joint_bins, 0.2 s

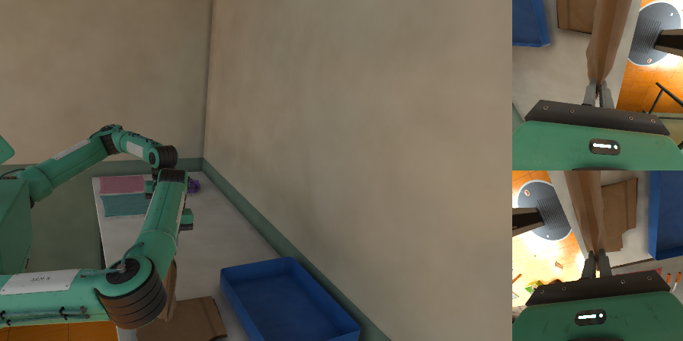R joints 107 29 -85 102 -73 99 -16, 531 -82 315, 0 0 -100, 100 1 0, 7. L joints 114 37 -95 105 111 -95 -22, 530 138 315, -1 0 -100, -100 1 1, 8. Torso joints 592. Base. Camera 397 -1001 889, 35 88 -32, 94 -33 11

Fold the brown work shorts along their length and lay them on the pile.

128 128 128 128 128 128 128 12 128 128 128 128 128 128 128 16 128 119 89 134
